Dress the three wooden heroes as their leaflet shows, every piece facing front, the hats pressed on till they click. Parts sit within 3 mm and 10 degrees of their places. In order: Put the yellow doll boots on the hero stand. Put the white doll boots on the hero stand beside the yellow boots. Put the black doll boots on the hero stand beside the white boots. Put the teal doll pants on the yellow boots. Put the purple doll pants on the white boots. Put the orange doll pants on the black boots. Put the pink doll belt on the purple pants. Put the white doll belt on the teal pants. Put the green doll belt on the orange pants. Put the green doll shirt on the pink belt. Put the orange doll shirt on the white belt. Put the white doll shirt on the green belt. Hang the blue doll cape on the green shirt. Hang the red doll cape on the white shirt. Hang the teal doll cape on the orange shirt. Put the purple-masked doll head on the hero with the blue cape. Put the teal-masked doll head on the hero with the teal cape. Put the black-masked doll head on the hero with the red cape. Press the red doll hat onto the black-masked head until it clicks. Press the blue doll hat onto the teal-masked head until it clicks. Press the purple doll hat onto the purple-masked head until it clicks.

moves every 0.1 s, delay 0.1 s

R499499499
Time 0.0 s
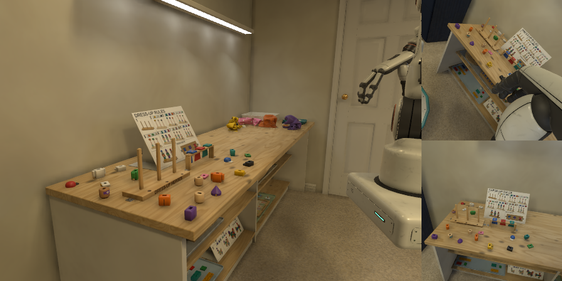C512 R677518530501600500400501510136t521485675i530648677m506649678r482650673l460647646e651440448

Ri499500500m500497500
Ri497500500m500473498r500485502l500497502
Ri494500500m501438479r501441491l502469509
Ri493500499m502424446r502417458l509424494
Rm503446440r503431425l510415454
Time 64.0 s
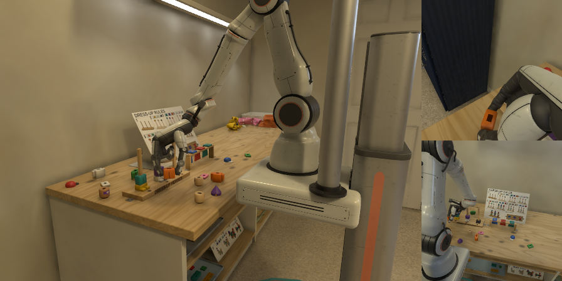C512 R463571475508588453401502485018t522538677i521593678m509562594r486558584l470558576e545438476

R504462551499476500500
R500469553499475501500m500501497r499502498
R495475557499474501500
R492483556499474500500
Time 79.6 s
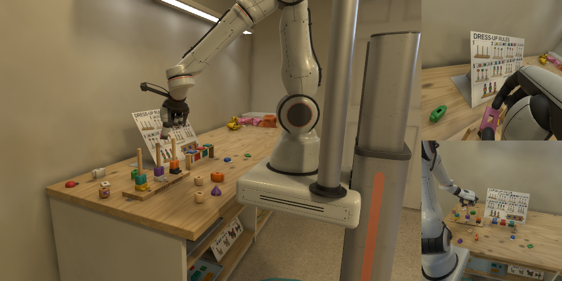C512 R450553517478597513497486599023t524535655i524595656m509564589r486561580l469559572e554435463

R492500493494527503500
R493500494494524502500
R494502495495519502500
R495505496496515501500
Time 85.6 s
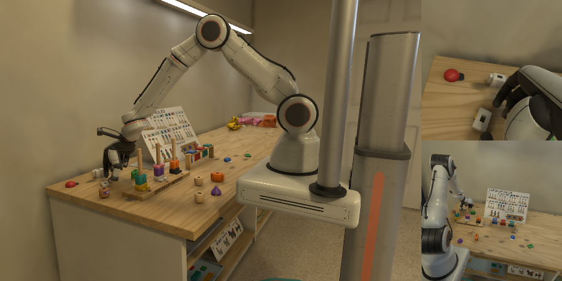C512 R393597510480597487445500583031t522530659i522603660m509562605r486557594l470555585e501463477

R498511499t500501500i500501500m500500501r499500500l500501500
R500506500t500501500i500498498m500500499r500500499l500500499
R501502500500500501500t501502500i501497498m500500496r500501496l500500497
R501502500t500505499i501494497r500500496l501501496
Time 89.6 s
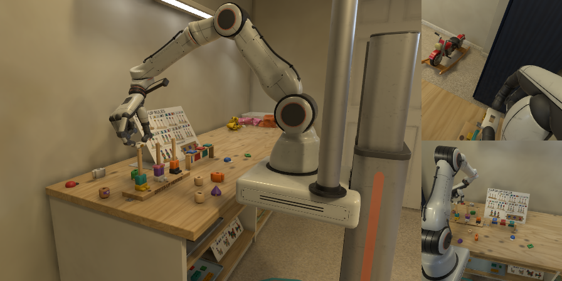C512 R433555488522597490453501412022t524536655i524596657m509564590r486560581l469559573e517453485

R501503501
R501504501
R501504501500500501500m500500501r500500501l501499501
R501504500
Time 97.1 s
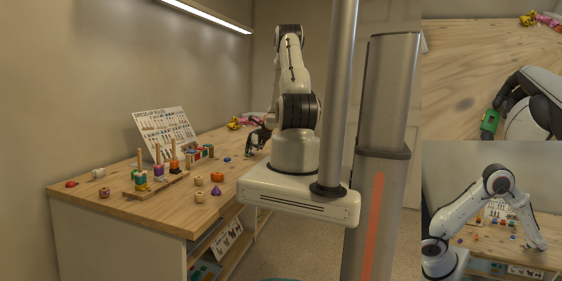C512 R549601619466594497494501600028t522532659i523601661m509562604r486557592l470556583e572460524

Rt501499497i500501497m500500501r500500501l500500502
R500502499t501503497i501497498
Ri500497498r500500501
Rt500503499i500496499
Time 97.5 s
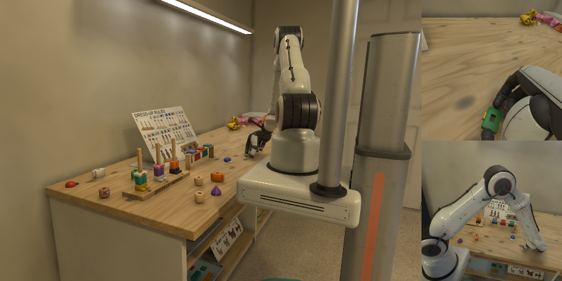C512 R549603619466594497495501600026t524534655i524599657m509562605r486557593l469556585e572461525

Rt499499500i500499500
Rt499499501i500498500r500500499l501500499
Rt500502500i501496498m500500496r500501496l501500496
Rt501504500i501495498r500500496
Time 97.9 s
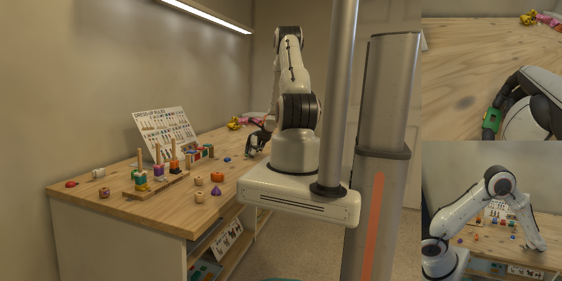C512 R549603619466594498495501600025t523534655i524598656m509562605r486557593l470556584e572461525

Rm500500495r500500496l501501496
Rt501507497i501494499m500500495r500500496l501501496
Rr500500496
R499500498m500500496r500501496l500501497
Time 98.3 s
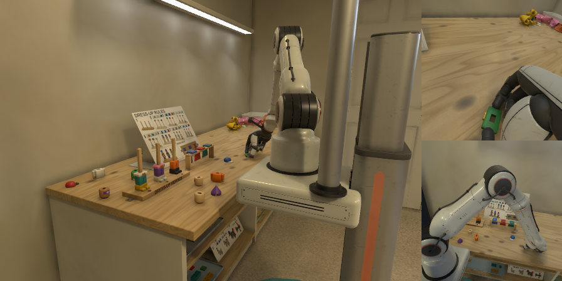C512 R549603619466594498495501600023t524535655i524596656m509562598r486557587l470557579e572461525

Rt500505499m500500496r500501496l500501497
Rm500500496r500501496l500501497
R499500499m500500496r499501496l500501497
Rm500501496l500501497
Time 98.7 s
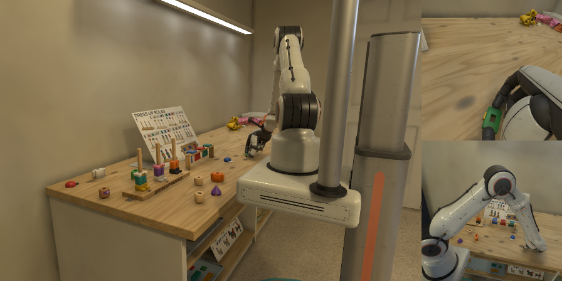C512 R549603619466594498495501600022t524536654i524596656m509562593r486558583l470558575e572461525

R498496498501499500500
R496487496501497500500m500502498r500502498
R489480492501492501500
R481479486502484501500
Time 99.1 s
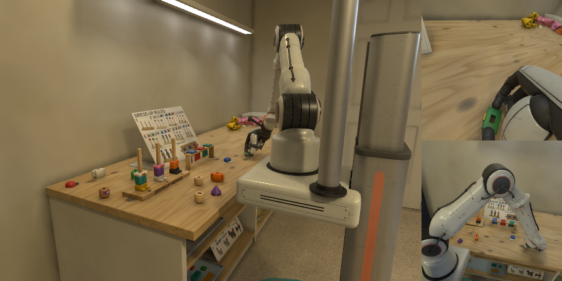C512 R548599618466594497491499600023t524536655i524595656m509564589r486560580l469559573e572460524

R475481479502478501500
R470480474501473502500
R467480470500471503500
R467481468499470502500
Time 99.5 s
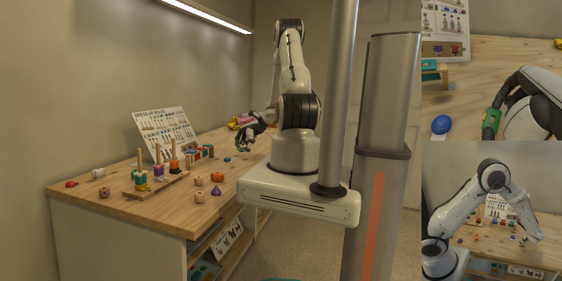C512 R536591608467594489458496591023t524535655i524595656m509564589r486560579l469559572e571456520

R467480468498470502500
R467480468498470502500
R466480468498470502500
R466481469498471502500
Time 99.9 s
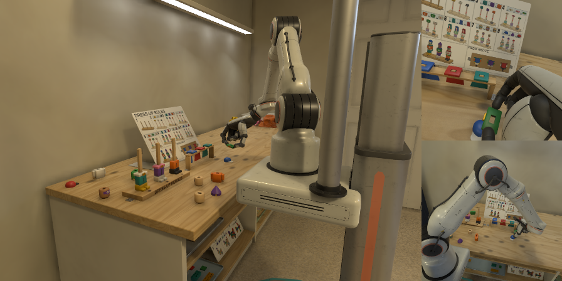C512 R523583594474593475424496565023t524535655i524595656m509564589r486560579l469559572e567454518

R464480468498470501500
R464480467499470501500
R462480466499470501500
R462480466499471501500
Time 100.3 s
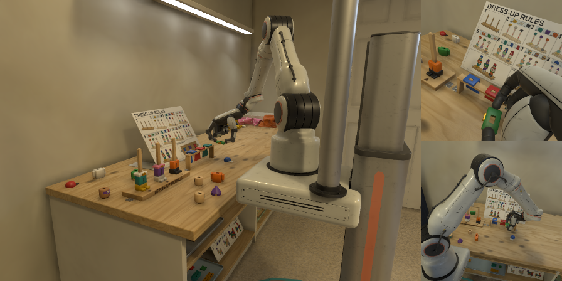C512 R508574580488593466403497525023t524535655i524595656m509564589r486560579l469559572e560454517

R462480466499471501500t501506498i500495499r499501500
R461480466499471501500
R460481465499471501500
R461481465499471500500
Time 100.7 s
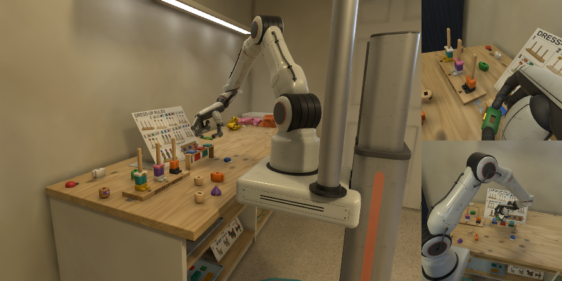C512 R492566565504593464402497482023t524536655i524595656m509564589r485561580l469559572e550454515

R461481464499471500500
R460482464500471500500
R460483464500471500500
R462484465500472500500
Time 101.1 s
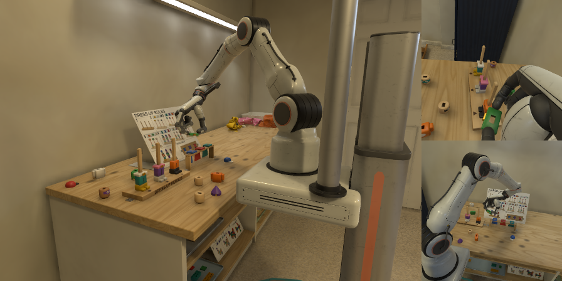C512 R475558551519594471419499442023t524536655i524595656m509564589r485561580l469559572e537456513

R465488467500475500500
R470491471500478500500
R477497477500482499500
R483503484500487499500
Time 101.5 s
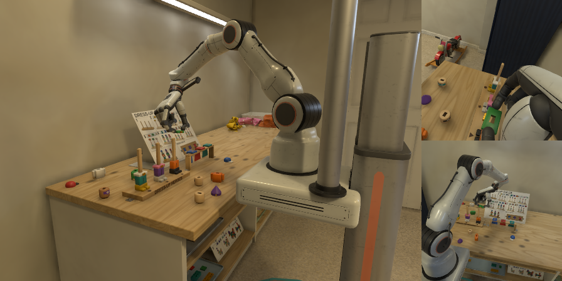C512 R462554538529594481445500416023t524536655i524595656m509564589r485561580l469559572e525459509

R490505490500493500500
R496502495500497501500
hold
hold
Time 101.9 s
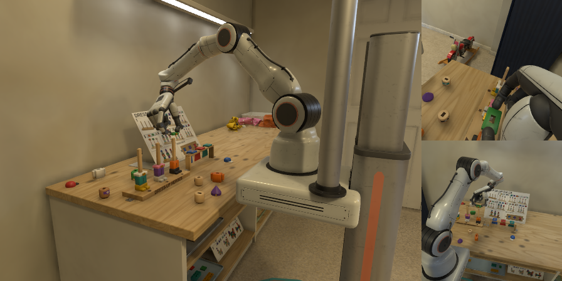C512 R458555535531594485454501411023t524536655i524595656m509564589r485561580l469559572e519462507

hold
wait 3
R502499500
hold
hold
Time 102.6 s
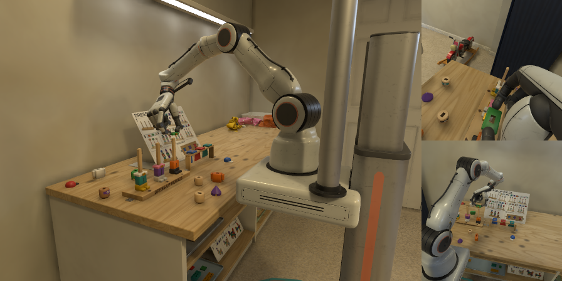C512 R458555535531594485454501411023t524536655i524595656m509564589r485561580l469559572e519462507

hold
R500501499500501499500
R500503499501501498500
R500505499502501498500
R501505499
